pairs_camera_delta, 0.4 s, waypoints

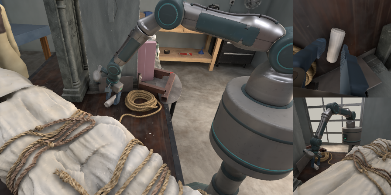R -225 0 1076, -29 64 71, -81 -56 17, 46. Camera 674, 6 -81 -58

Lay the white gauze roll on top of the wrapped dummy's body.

position x=-3 y=+5 z=+6 rotation rx=+0.1 ry=-0.2 rz=+0.2
